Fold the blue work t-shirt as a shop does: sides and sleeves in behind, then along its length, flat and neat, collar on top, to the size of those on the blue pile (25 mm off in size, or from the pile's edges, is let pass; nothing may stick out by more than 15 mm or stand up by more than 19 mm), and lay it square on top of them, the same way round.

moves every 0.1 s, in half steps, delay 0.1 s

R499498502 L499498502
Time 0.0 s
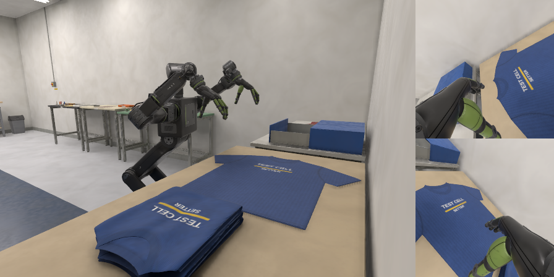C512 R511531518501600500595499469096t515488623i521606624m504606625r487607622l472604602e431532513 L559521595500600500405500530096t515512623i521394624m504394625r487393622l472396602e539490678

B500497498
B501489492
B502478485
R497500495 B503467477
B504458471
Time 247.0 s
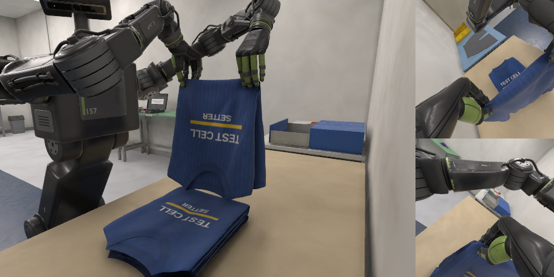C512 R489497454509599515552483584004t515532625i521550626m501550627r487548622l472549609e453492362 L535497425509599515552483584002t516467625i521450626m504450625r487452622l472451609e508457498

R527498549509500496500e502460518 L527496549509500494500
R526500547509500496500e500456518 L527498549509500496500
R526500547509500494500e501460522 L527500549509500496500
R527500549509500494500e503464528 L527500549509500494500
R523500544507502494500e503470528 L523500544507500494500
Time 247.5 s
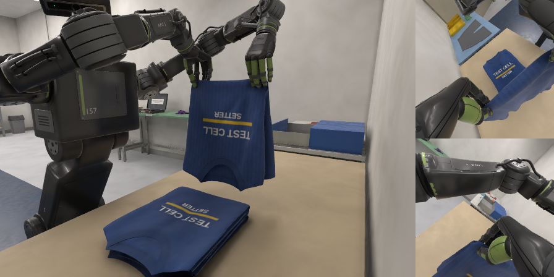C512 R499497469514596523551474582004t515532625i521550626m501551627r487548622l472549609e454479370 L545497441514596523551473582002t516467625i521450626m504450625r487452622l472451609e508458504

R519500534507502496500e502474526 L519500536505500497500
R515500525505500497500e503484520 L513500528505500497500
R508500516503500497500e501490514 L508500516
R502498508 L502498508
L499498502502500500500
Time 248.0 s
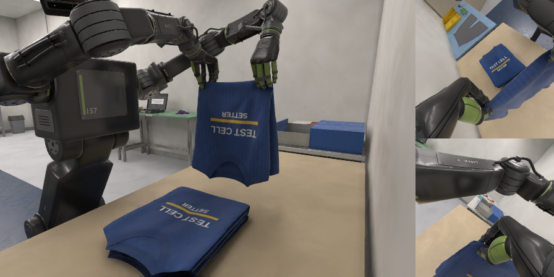C512 R503498476516595526550470581004t515532625i521550626m501551627r487548622l472549609e454474374 L549498448516595526550470581002t516467625i521450626m504450625r487452622l472451609e508459507

L496496499
hold
hold
hold
hold
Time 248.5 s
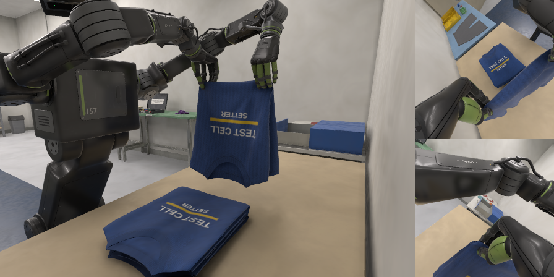C512 R503498476516595526550469581004t515532625i521550626m501551627r487548622l472549609e454474374 L549498448516595526550469581002t516467625i521450626m504450625r487452622l472451609e508458506

L493496498
hold
hold
hold
hold
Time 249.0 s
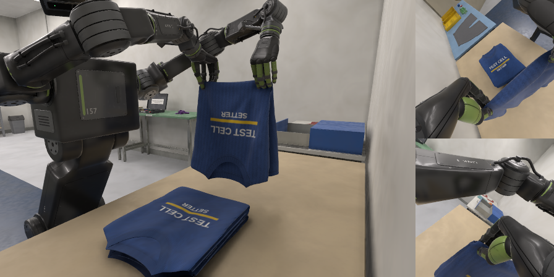C512 R503498476516595526550469581004t515532625i521550626m501551627r487548622l472549609e454474374 L549498447516595526550469581002t516467625i521450626m504450625r487452622l472451609e508458507

hold
hold
hold
hold
hold
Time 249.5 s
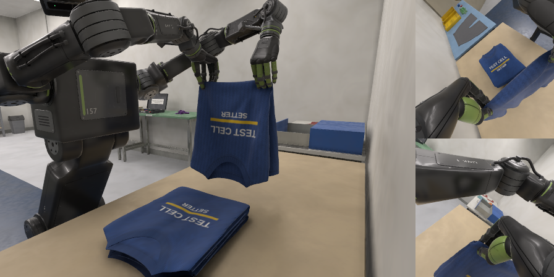C512 R503498476516595526550469581004t515532625i521550626m501551627r487548622l472549609e454474374 L549498447516595526550469581002t516467625i521450626m504450625r487452622l472451609e508458507

hold
hold
hold
hold
hold
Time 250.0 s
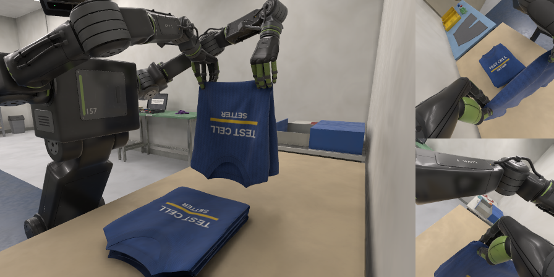C512 R503498476516595526550469581004t515532625i521550626m501551627r487548622l472549609e454474374 L549498447516595526550469581002t516467625i521450626m504450625r487452622l472451609e508458507

hold
hold
hold
hold
hold
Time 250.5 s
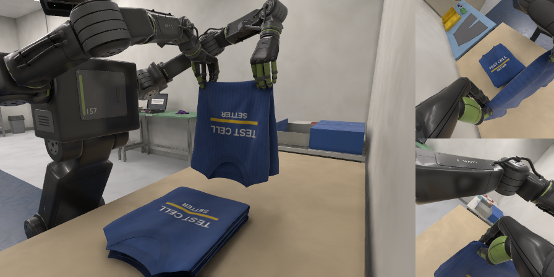C512 R503498476516595526550469581004t515532625i521550626m501551627r487548622l472549609e454474374 L549498447516595526550469581002t516467625i521450626m504450625r487452622l472451609e508458507

hold
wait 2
B500501500
B500504500
R496498501 B500509500
L499498502 B500514500
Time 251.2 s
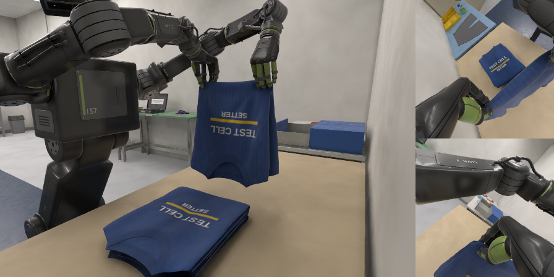C512 R503497477516595526550469581004t515532625i521550626m501551627r487548622l472549609e455474376 L549498448516595526550469581002t516467625i521450626m504450625r487452622l472451609e509458508

B500518500
B500523500
B500527500
B500530500
B500534500
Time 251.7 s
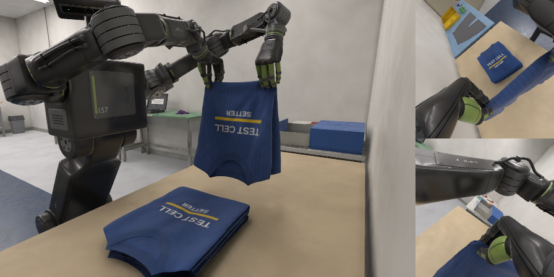C512 R510498488516595526550469581004t515532625i521550626m501551627r487548622l472549609e462474388 L556498459516595526550469581002t516467625i521450626m504450625r487452622l472451609e516459519

B500538500
B500542500
B499545500
B499548500
B500550500
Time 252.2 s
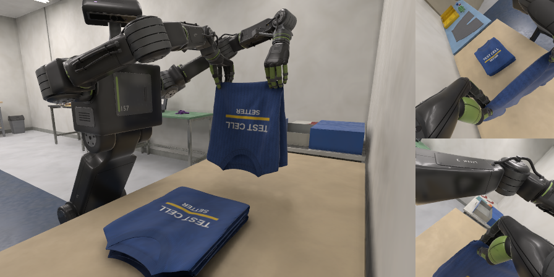C512 R522498507516595526550469581004t515532625i521550626m501551627r487548622l472549609e475474408 L568498478516595526550469581002t516467625i521450626m504450625r487452622l472451609e528458540

B500553500
B500555500
B500556500
B500558500
B500558500
